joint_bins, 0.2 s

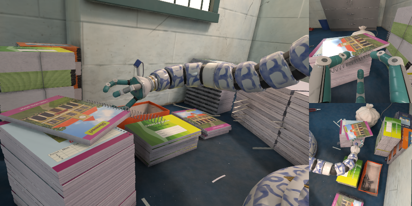R joints 0 11 -2 13 76 -29 25, 719 190 267, -5 98 -19, 85 -6 -52, 56, tips 0 -36 147, 31 18 147, -31 18 147. Torso joints 49. Camera 140 490 480, 72 -61 -33, -61 -78 9

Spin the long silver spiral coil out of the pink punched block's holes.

102 121 151 134 178 132 150 101 128 128 128 128 128 128 128 128 128 127
